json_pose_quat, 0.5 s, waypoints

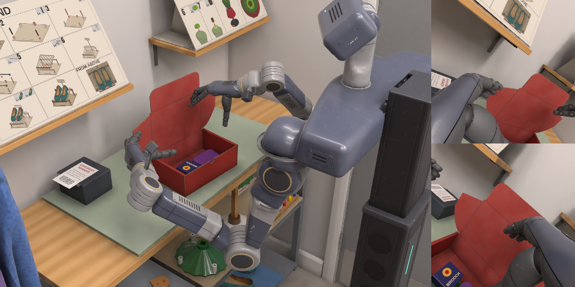R 495 -38 233, 38 14 -92, 88 25 40, 96, tips 15 -12 123, 21 106 124, 4 106 125, -13 107 122, -28 104 102. L 502 192 234, 16 -96 -21, -98 -13 -15, 96, tips 15 12 123, 21 -106 124, 4 -107 125, -13 -107 121, -28 -104 102. Base. Camera -407 1090 1033, 52 -67 -53, -79 -61 0
{"right": {"position": [0.495, -0.038, 0.233], "rotation": [0.111, 0.587, 0.783, 0.174], "gripper": 0.096, "thumb": [0.015, -0.012, 0.123], "index": [0.021, 0.106, 0.124], "middle": [0.004, 0.106, 0.125], "ring": [-0.013, 0.107, 0.122], "little": [-0.028, 0.104, 0.102]}, "left": {"position": [0.502, 0.192, 0.234], "rotation": [0.368, 0.552, -0.546, 0.512], "gripper": 0.096, "thumb": [0.015, 0.012, 0.123], "index": [0.021, -0.106, 0.124], "middle": [0.004, -0.107, 0.125], "ring": [-0.013, -0.107, 0.121], "little": [-0.028, -0.104, 0.102]}, "base": [0.000, 0.000, 0.000]}

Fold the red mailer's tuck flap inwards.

{"right": {"position": [0.538, -0.022, 0.295], "rotation": [0.184, 0.485, 0.823, 0.234], "ring": [-0.013, 0.106, 0.122], "little": [-0.029, 0.105, 0.102]}, "left": {"position": [0.501, 0.204, 0.249], "rotation": [0.443, 0.602, -0.393, 0.535], "middle": [0.004, -0.106, 0.125]}}
